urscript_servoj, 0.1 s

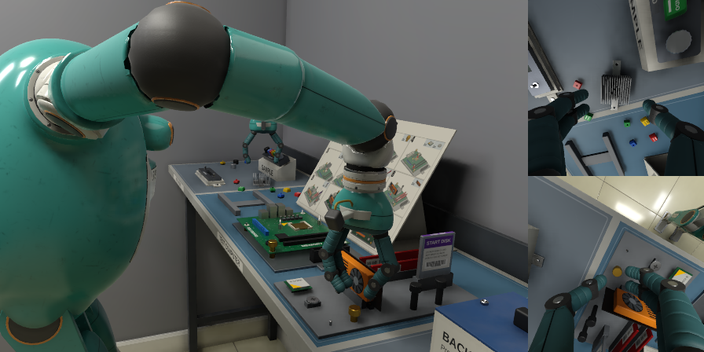R joints 64 97 -65 107 -84 74 86, 390 -450 918, -1 -1 -100, -50 86 -1, 25, tips 0 -22 145, 12 21 146, -12 20 147. L joints 83 68 -72 69 -86 86 0, 554 397 938, -1 1 -100, 94 -33 -1, 75, tips 0 47 145, 12 -46 146, -12 -46 147. Torso joints 476. Base. Camera 45 -966 1223, 35 91 -23, 94 -35 2
servoj([1.1131, 1.6959, -1.1396, 1.8674, -1.4635, 1.2988, 1.4996]) # right
rq_move(204) # right
set_thumb([0.000, -0.022, 0.145]) # right
set_index([0.012, 0.021, 0.146]) # right
set_middle([-0.012, 0.020, 0.147]) # right
servoj([1.4467, 1.1818, -1.2569, 1.2045, -1.5004, 1.4963, -0.0062]) # left
rq_move(103) # left
set_thumb([0.000, 0.047, 0.145]) # left
set_index([0.012, -0.046, 0.146]) # left
set_middle([-0.012, -0.046, 0.147]) # left
set_torso([0.476])
set_base([0.000, 0.000, 0.0000])

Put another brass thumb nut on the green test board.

servoj([1.1025, 1.6889, -1.1454, 1.8681, -1.4782, 1.2835, 1.5066]) # right
set_thumb([0.000, -0.021, 0.145]) # right
set_middle([-0.012, 0.021, 0.147]) # right
rq_move(102) # left
set_index([0.012, -0.045, 0.147]) # left
set_middle([-0.012, -0.045, 0.147]) # left
